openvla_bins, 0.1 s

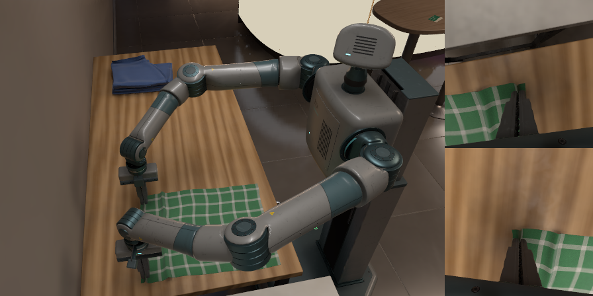R -290 193 1481, 0 73 68, 99 -11 13, 3. L -244 395 1265, -1 73 68, -99 11 -13, 3. Base. Camera 1972, 0 -73 -68

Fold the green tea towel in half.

131 121 122 128 128 128 10 132 121 122 128 127 129 11 128 128 128
